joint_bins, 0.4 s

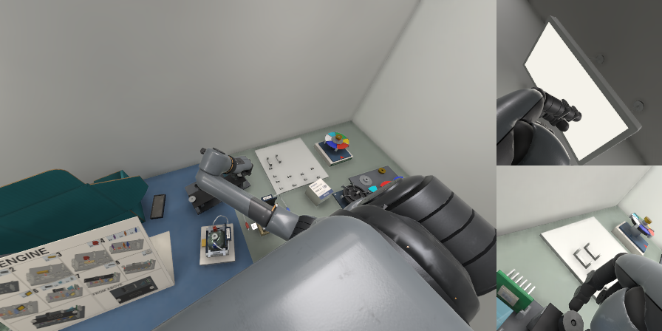R joints 9 6 -27 89 -27 -107 106, 496 -221 930, 0 -1 -100, 12 -99 1, 16, tips 16 24 123, 25 69 125, 6 44 66, -13 42 58. L joints 26 32 40 135 -141 19 -77, 368 298 1714, 26 -60 76, -39 -78 -48, 96, tips 17 13 122, 29 -106 123, 6 -107 125, -18 -107 121. Torso joints 831. Base. Head -30 54. Camera 113 -36 1576, 51 -29 -81, -50 -87 0

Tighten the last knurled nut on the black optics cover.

127 128 127 129 127 127 128 45 128 128 128 128 129 128 128 128 132 128 127 132 128 128 128 128 128 128 128 255 128 128 128 128 128 128 128 128 128 128 128 128 128 128 128 128 128 128
